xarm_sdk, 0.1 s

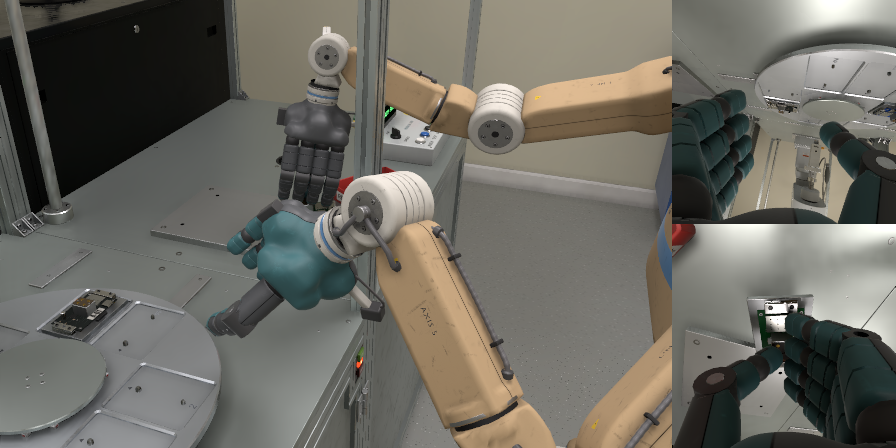R 741 -168 118, 13 14 -98, -38 92 8, 1, tips 0 -15 180, 43 11 183, 14 11 183, -14 11 183, -43 11 183. L 638 289 193, 73 -16 -66, 4 98 -20, 83, tips 0 57 181, 43 -52 183, 14 -52 183, -14 -52 183, -43 -52 183. Camera 295 903 665, 30 -83 -47, -94 -34 1
right.set_servo_cartesian([741.3, -168.0, 118.4, 175.1, 9.8, -158.7])
right.set_gripper_position(5)
right.move_thumb(0.0, -15.3, 179.8)
right.move_index(42.7, 11.4, 183.2)
right.move_middle(14.2, 11.5, 183.2)
right.move_ring(-14.2, 11.4, 183.1)
right.move_little(-42.7, 11.4, 183.1)
left.set_servo_cartesian([637.8, 289.4, 193.2, -163.3, 46.5, -170.0])
left.set_gripper_position(450)
left.move_thumb(0.0, 56.6, 180.7)
left.move_index(42.7, -51.9, 183.1)
left.move_middle(14.2, -51.9, 183.1)
left.move_ring(-14.2, -51.9, 183.1)
left.move_little(-42.7, -51.9, 183.1)

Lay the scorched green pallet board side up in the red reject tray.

right.set_servo_cartesian([735.3, -215.6, 119.7, 175.2, 9.7, -151.6])
right.set_gripper_position(2)
right.move_thumb(0.0, -2.6, 174.0)
right.move_index(42.7, 6.4, 181.2)
right.move_middle(14.2, 5.4, 181.2)
right.move_ring(-14.2, 6.4, 181.2)
right.move_little(-42.7, 6.4, 181.2)
left.set_servo_cartesian([637.7, 289.6, 193.1, -163.3, 46.4, -169.9])
left.set_gripper_position(448)
left.move_thumb(0.0, 56.0, 180.6)
left.move_index(42.7, -52.3, 183.2)
left.move_middle(14.2, -51.7, 183.1)
left.move_ring(-14.2, -51.7, 183.1)
left.move_little(-42.7, -51.7, 183.1)
